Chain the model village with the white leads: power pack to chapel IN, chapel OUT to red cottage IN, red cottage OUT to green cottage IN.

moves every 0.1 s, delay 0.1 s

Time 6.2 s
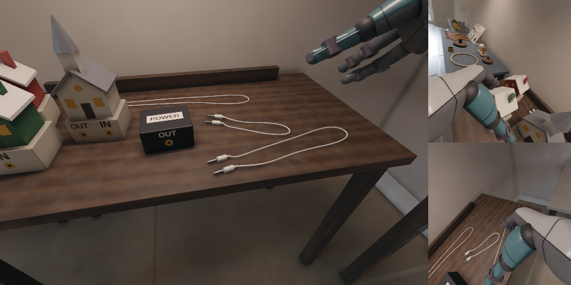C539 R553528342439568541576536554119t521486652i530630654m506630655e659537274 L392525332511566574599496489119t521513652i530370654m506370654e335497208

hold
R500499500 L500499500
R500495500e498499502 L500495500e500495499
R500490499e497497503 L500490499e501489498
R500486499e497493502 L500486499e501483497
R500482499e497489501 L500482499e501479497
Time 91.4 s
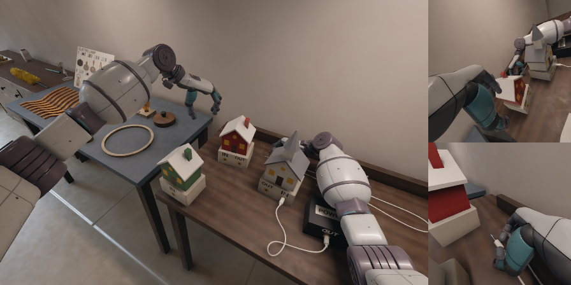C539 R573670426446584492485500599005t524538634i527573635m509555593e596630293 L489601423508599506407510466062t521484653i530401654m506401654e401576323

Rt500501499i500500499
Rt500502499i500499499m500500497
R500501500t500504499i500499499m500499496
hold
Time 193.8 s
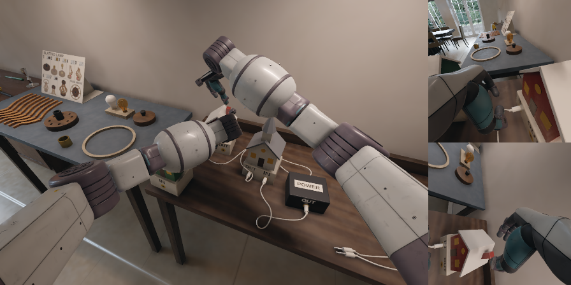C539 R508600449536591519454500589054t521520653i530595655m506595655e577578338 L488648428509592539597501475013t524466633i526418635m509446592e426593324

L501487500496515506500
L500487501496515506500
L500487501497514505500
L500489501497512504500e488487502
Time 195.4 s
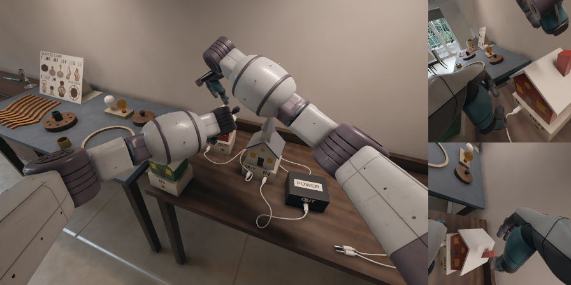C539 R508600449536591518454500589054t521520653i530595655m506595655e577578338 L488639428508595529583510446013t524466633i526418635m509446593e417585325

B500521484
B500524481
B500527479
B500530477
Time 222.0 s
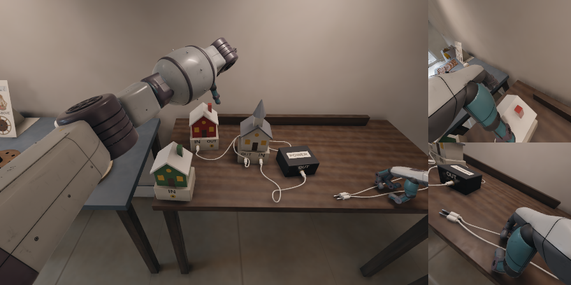C539 R672668375480598495478501597014t524534633i526583635m508554593e659592249 L486601455509598520590501456119t522514652i530372654m506370655e442558337

R500505502
R500505501
R500506500
R500506500
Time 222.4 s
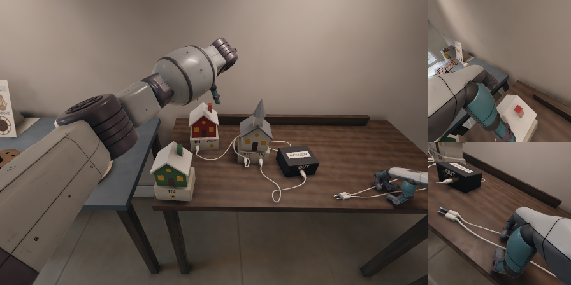C539 R672670376480598495478501597014t524534633i526583635m508554593e658594250 L486601455509598520590501456119t522514652i530372654m506370655e442558337

R500507500
R500506500
R499506500
R500500500i500500501
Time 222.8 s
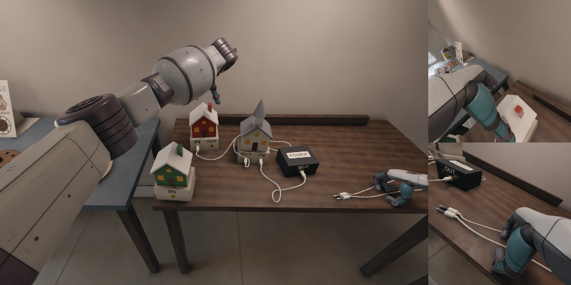C539 R672672376480598495478500597014t525534633i526583635m508554593e657595251 L486601455509598520590501456119t522514652i530372654m506370655e442558337

hold
Ri500499501
hold
hold
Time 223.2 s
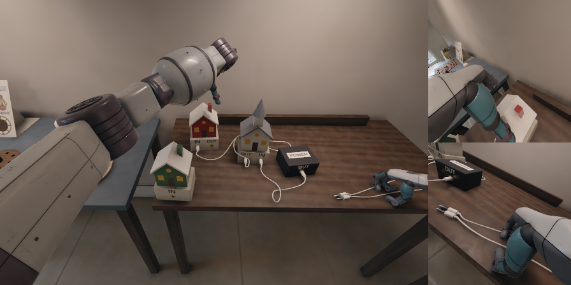C539 R672672376480598495478501597014t524534633i526582635m508554593e657595251 L486601455509598520590501456119t522514652i530372654m506370655e442558337

hold
Ri500499500
Rt499504500i500496500
Rt500505500i501495500
Ri501495500
Ri500495500
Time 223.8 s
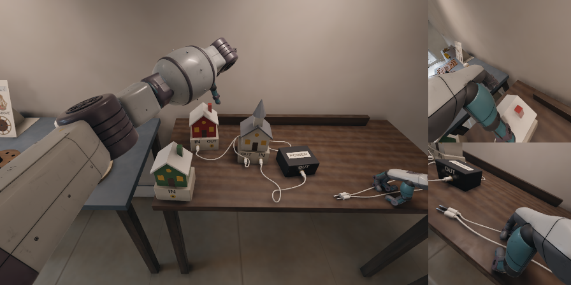C539 R672672376480598495478500597010t524537633i526579635m508554593e657595251 L486601455509598520590501456119t522514652i530372654m506370655e442558337

R499501499i500495500
Rt500501500i501495500
R500501500t500503500i501495500
Rt500503500i501495500
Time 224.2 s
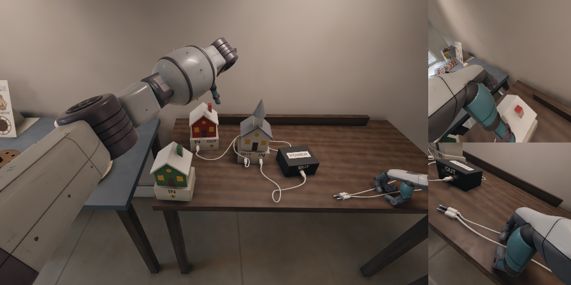C539 R672672376480598495478500597004t524539633i527573635m508554593e658595250 L486601455509598520590501456119t522514652i530372654m506370655e442558337

Rt499504500i500495500
Rt500504501i500495500
R500502500t500504501i500495500
Rt500504500i501495499
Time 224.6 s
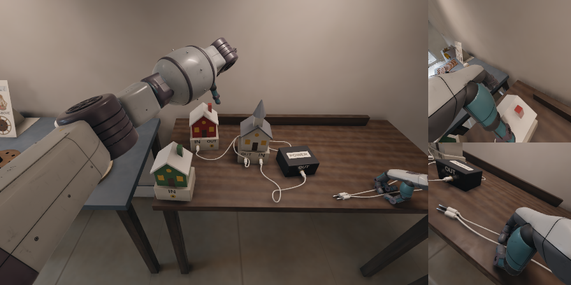C539 R672672376480598495478500597000t524543633i527568636m508554593e657595251 L486601455509598520590501456119t522514652i530372654m506370655e442558337

R500501500t500504500i501495499
Rt500504500
Rt500504500
R500502500t499500500i500499499
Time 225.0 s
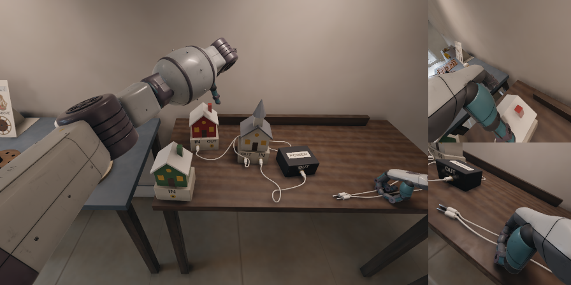C539 R672672376480598495478500597000t525547633i528564636m508554593e657595251 L486601455509598520590501456119t522514652i530372654m506370655e442558337

Rt500502499i501497498m500500499
R500502500t500503498i501495497m500499496
R500501500
Rm500500496
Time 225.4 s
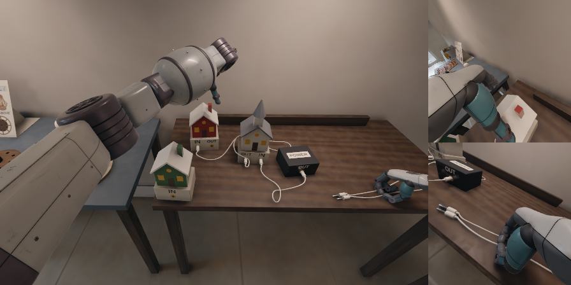C539 R672672376480598495478500597000t525547633i528564636m508554592e658595251 L486601455509598520590501456119t522514652i530372654m506370655e442558337

Rm500500496
Rm500500496
Rm500500496
Rm500500496
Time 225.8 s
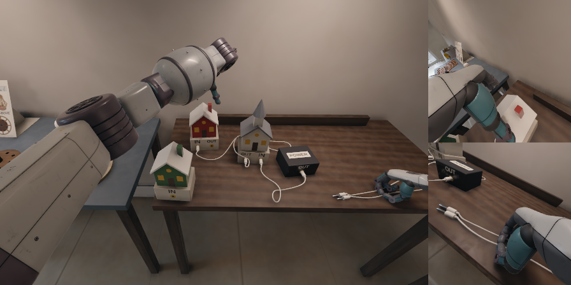C539 R672672376480598495478500597000t525547633i528564636m508554586e658595251 L486601455509598520590501456119t522514652i530372654m506370655e442558337

hold
Rm500501497
hold
hold
hold
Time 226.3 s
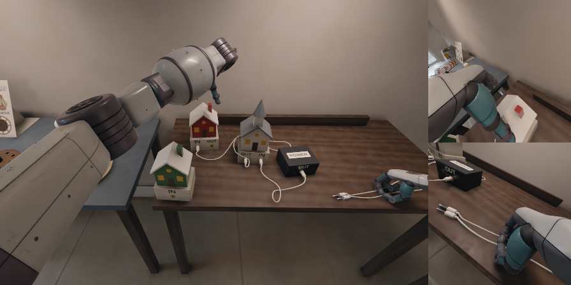C539 R672672376480598495478500597000t525547633i528564636m508555581e658595251 L486601455509598520590501456119t522514652i530372654m506370655e442558337

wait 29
R501497500t500505498i501494497
R503494500t501509496i502490494m500500501
R507491501t501512494i502488492m501500500
R511491501t500508496i500491494m500501498
R517494501t498507497i498493495
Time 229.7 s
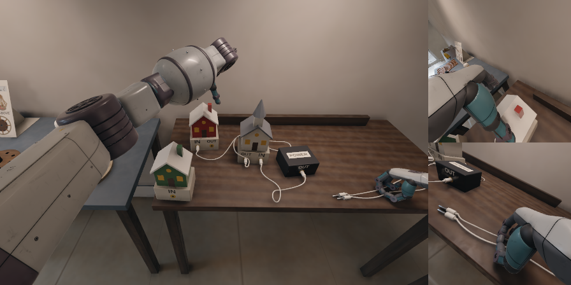C539 R673670376480598495478501597000t526547633i531563636m509555581e658594251 L486601455509598520590501456119t522514652i530372654m506370655e442558337

R522497502
R525500503t501507497
R526501503t501508496i502491494
R524502502t501509495i502490493
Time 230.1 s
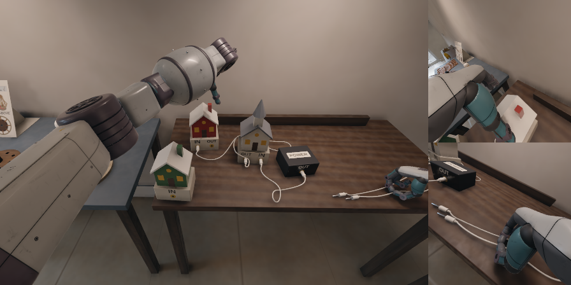C539 R682668377479598495478500597000t524547633i528564636m508556579e657594255 L486601455509598520590501456119t522514652i530372654m506370655e442558337

R521502502t501511495i502489493
R517504502t501512494i502488492
R512505502t500513493i500487491
R507503501500500499500m500500499
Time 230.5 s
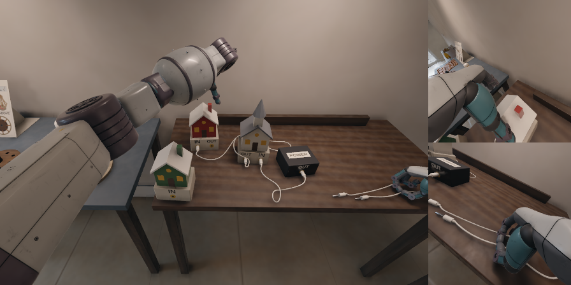C539 R691669378479598495478500597000t526547633i531563636m508556579e654594263 L486601455509598520590501456119t522514652i530372654m506370655e442558337

Rt501508496i502491494
Rt501507497i502493495
hold
R500501500
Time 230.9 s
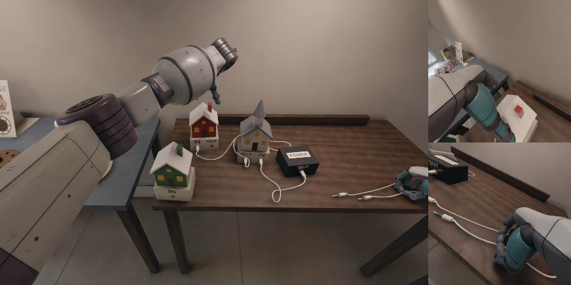C539 R693670378480598495478500597000t526547634i531563636m508556578e653594265 L486601455509598520590501456119t522514652i530372654m506370655e442558337

hold
hold
Ri500492495
hold
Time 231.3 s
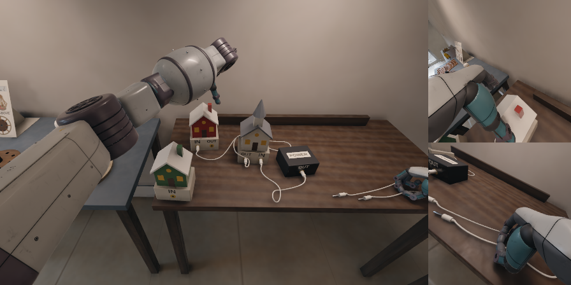C539 R693670378480598495478500597000t525547634i529564636m508556578e653594265 L486601455509598520590501456119t522514652i530372654m506370655e442558337

hold
hold
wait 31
R500499500
Rt501503498i501498497m500500502
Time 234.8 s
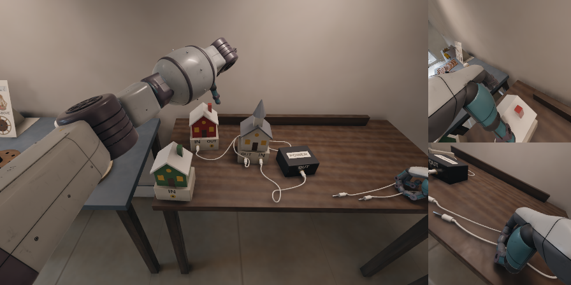C539 R693670378480598495478500597000t524547634i528564636m508556578e653594265 L486601455509598520590501456119t522514652i530372654m506370655e442558337

R500498500t500494499i499509498m500497505
Rt500488500i498517500m500498514
R500498500t500486501i498517500m500499512
R500497500t500491501
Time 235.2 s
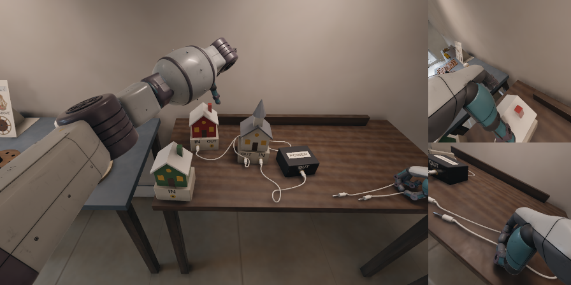C539 R693670378480598495478500597000t525546633i528568634m509554582e654594265 L486601455509598520590501456119t522514652i530372654m506370655e442558337

R500495500m500501503
R500494500t500499500
R496489500
R491483500
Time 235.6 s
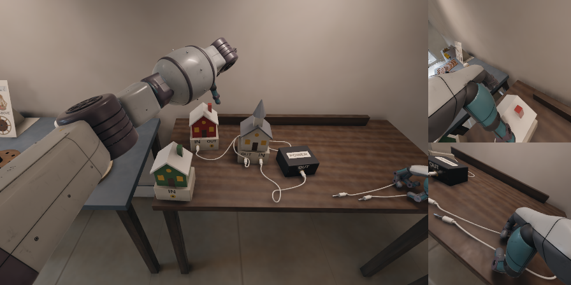C539 R693668378480598495478501597014t524534634i526582635m509554593e654593264 L486601455509598520590501456119t522514652i530372654m506370655e442558337

R483481499500500501500
R475484498500500502500e510492480
R466491496499500504500e509494479
R458497496499500505500
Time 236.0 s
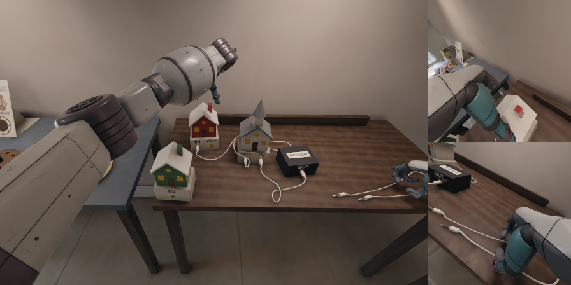C539 R686661378480598495478501597014t524534634i526582635m509554593e658591257 L486601456509598520590501456119t522514652i530372654m506370655e442558337

R453502495499500505500
R453501496500500506500
R453501496499500506500
R452502495499500506500e501502488
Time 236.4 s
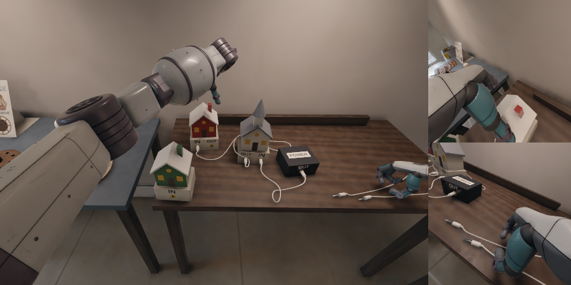C539 R666660376473596493478500597014t524534634i526582635m509554593e660590248 L486601455509598520590501456119t522514652i530372654m506370655e442558337

R453502496499500506500e501501489
R454502496499500506500
R458505497
R464507498500500503500
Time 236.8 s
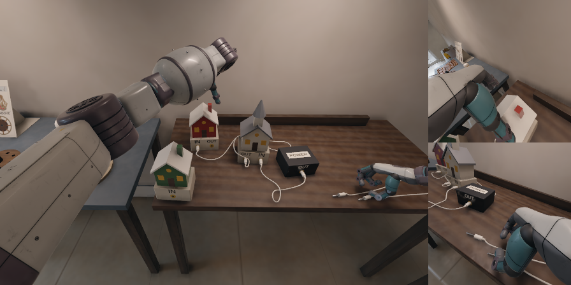C539 R646661374466594492478501598014t524534634i526582635m509554593e661591244 L486601456509598520590501456119t522514652i530372654m506370655e442558337

R471509500
R477510500
R487506500500500501500
hold
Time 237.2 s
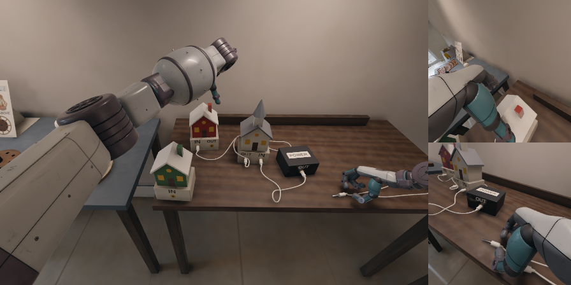C539 R632665373464593491478500598014t524534634i526582635m509554593e659594243 L486601455509598520590501456119t522514652i530372654m506370655e442558337

hold
hold
hold
hold
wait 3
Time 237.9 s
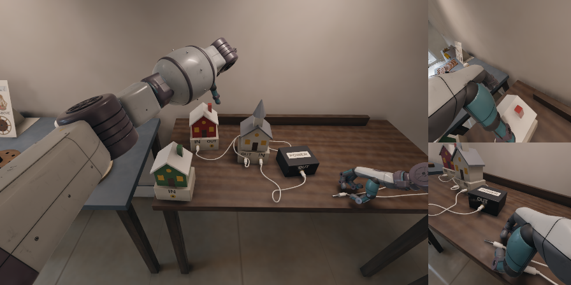C539 R632665373463593492478500598014t524534634i526582635m509554593e659595242 L486601455509598520590501456119t522514652i530372654m506370655e442558337

hold
R499501501
R499503502
R499504504
R499504505
R498504504
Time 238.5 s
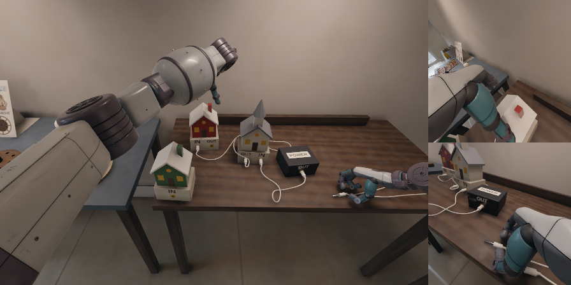C539 R631666375463593492478500598014t524534634i526582635m509554593e659596243 L486601455509598520590501456119t522514652i530372654m506370655e442558337

R498505502500501500500
R498505502
R499505503
R499505503
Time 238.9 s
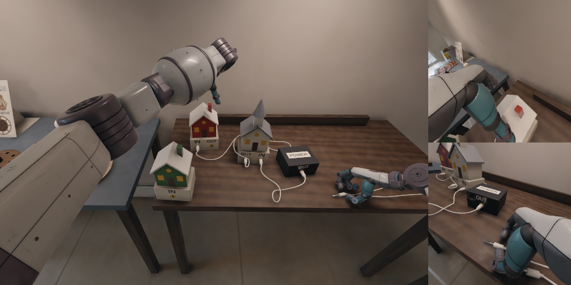C539 R630668376463592492479500598014t524534634i526582635m509554593e657597245 L486601455509598520590501456119t522514652i530372654m506370655e442558337

R500505501500500499500
R500506500
R500506500
R500506500
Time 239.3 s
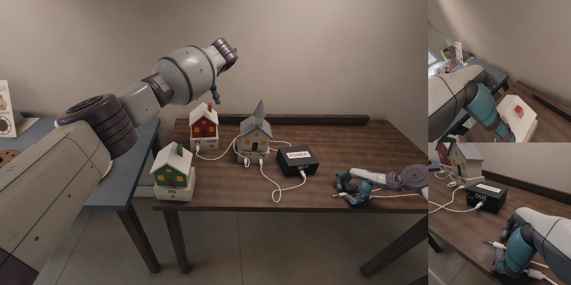C539 R630671376464593492479500598014t524534634i526582635m509554593e656599245 L486601455509598520590501456119t522514652i530372654m506370655e442558337

R500506500
R500506500
R500500500
hold
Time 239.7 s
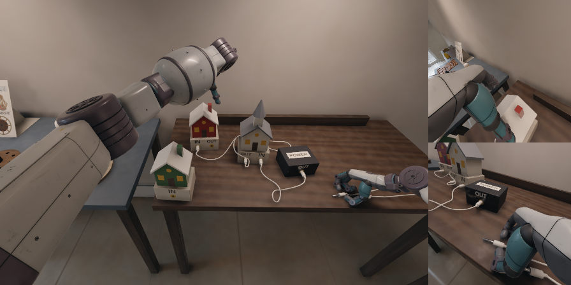C539 R631672377464593492479500598014t525534633i526582635m509554593e656600246 L486601456509598520590501456119t522514652i530372654m506370655e442558337

Rt499500500
hold
hold
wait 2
Rt500502500i500498500
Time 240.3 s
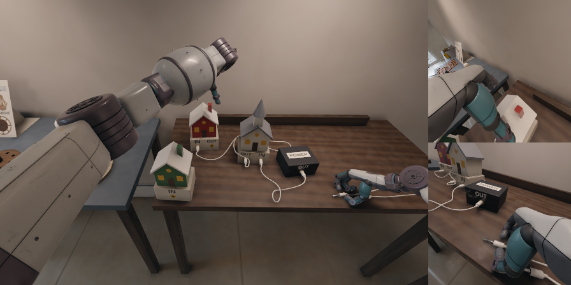C539 R630672376464593492479500598014t524534633i526582635m509554593e656600246 L486601455509598520590501456119t522514652i530372654m506370655e442558337

Rt500505500i500495500
hold
Ri500495500
Ri501495500
Ri501495500
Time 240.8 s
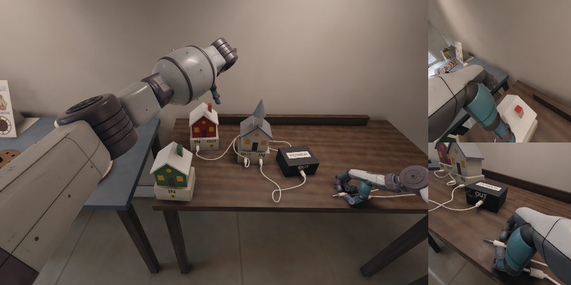C539 R630672376464593492479500598007t524539633i526578635m509554593e656600246 L486601455509598520590501456119t522514652i530372654m506370655e442558337

Rt500501500i501495500
Rt500503500i500495500
Rt500504500i500495500
Rt500499500i500498500
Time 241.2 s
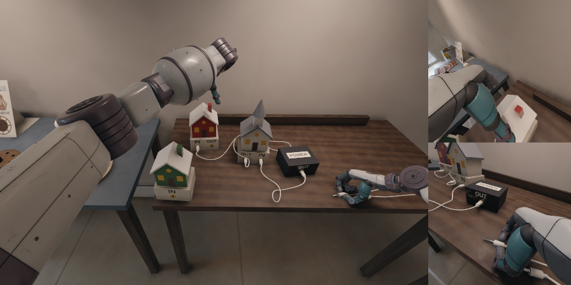C539 R630672376464593492479500598002t524540633i527572635m509554593e656600246 L486601455509598520590501456119t522514652i530372654m506370655e442558337

Rt500501499i500499499m500500499
Rt501503498i501498498m500499496
R499501499
R499501499t500504499i500497499m500500496
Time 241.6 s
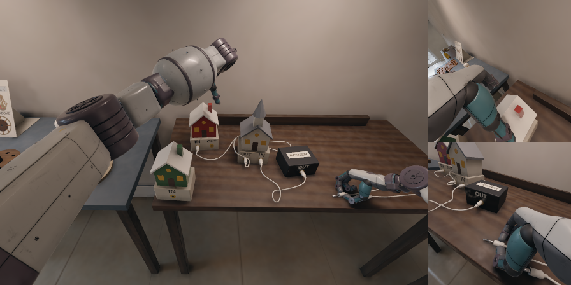C539 R630672376464593492479500598001t524540633i527570635m509554592e656600246 L486601455509598520590501456119t522514652i530372654m506370655e442558337

R500501500i500497499m500500496
R500502500m500500496
Rm500500496
Rm500500496
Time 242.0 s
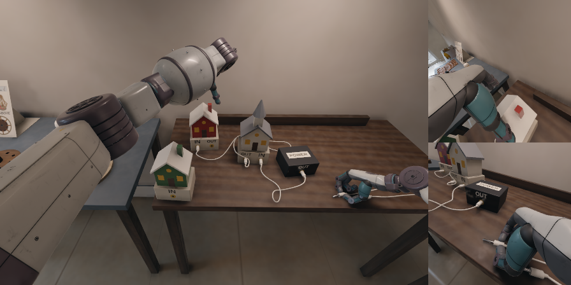C539 R630672376464593492479500598000t524542632i527570635m509554586e656600246 L486601456509598520590501456119t522514652i530372654m506370655e442558337

hold
Rm500501497
hold
hold
hold
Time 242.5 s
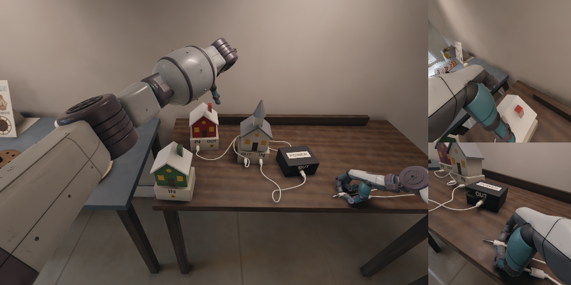C539 R630672376464593492479500598000t524542632i527570635m509555581e656600246 L486601455509598520590501456119t522514652i530372654m506370655e442558337

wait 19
R500497500t501504499i501495498 Lt500492502i500503501m500502500
R500491500t502510496i502490494m500500501 L500501500t500489502i500506501m500506500
R498482500500501500500t503517492i504484490 L500501500t500486501i500509500m500509500
R494477499500502500500t503519491i504483489m500500499 L500501500t500488500i500509499m500511500
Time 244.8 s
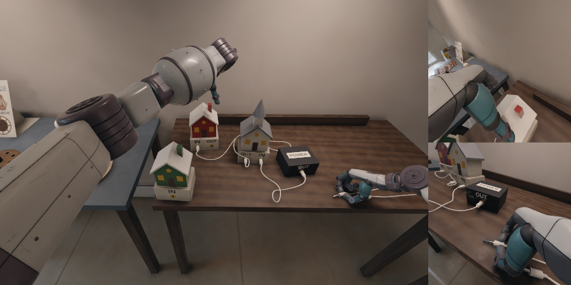C539 R630670376464593492479500598000t524542633i527569635m509555581e656599245 L486601455509598520590501456114t522508653i530375655m506372655e442558337

R480479498498506500500t503519491i504482490m500501498 L500502500t500490500m500511500
R465485497497511500500 Lt499490500i500505499m500511500
R453490496496515499500t502517492i503483490m500501498 L500503500t500490500i500507500m500511500
R446490497496516499500t503519490i504482488 L499504500t500489500i500510500m500511500
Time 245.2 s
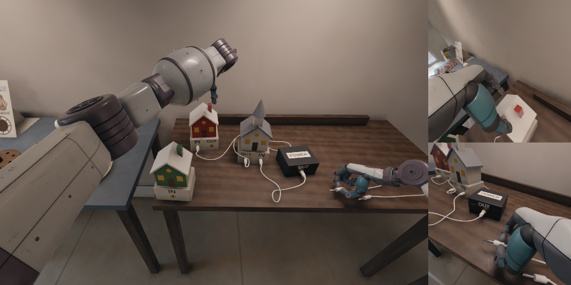C539 R622662375463593493488503599000t524543633i527569635m509556580e660592243 L486602456509598520590501456088t522494653i530385654m506386654e442559337

R444491498496518500500 L499504500t500490500i500511500m500511500
R444493500496519500500 L500504500t500491500i500511500m500511500
R446495502496519500500 L500503500t500499500i500511500m500506500
R447496504496519500500 L500503500t500499500i500505500m500505500
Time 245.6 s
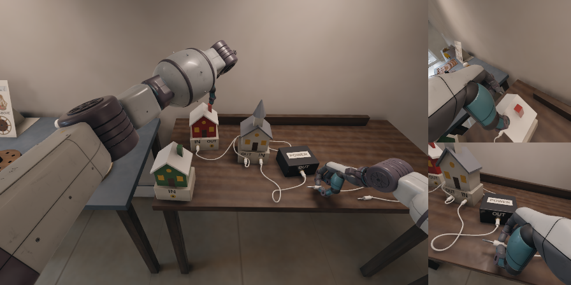C539 R599659374463593497514509599000t524543633i527569635m509556579e659595244 L486603455509598520590501456063t521482653i529398654m506399655e442559337

R448497507496519500500 L500504500t500498500i500505500m500504500
R448498510496519501500 L500505500
R448499512496519501500 L499505500t500498500m500501500
R448501513497519500500 L500505500t500490498i500507499m500504499
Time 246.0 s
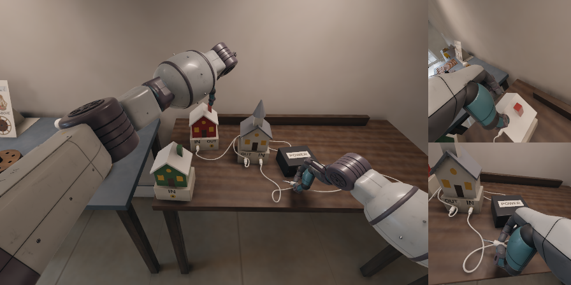C539 R577657377462593502541514590000t524543633i527569635m509556579e645614252 L486605455508598520590501456054t522480653i529405654m506405655e442560336

R448502515497519500500 L500505500t500499500i500501500m500501500
R449503517497519500500 L500506500i500499500
R450503519497519500500 L500506500
R451503521497519500500 L500507500m500499500
